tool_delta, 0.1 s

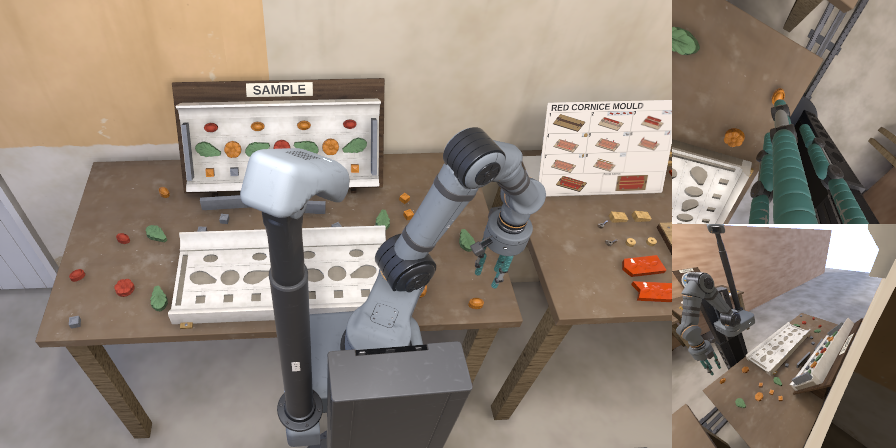R 415 1160 818, 0 100 0, 95 0 -30, 46. Base. Camera 1314, 1 76 64, 100 -2 0

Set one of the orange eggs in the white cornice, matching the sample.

R501493550500500510500 B500500500
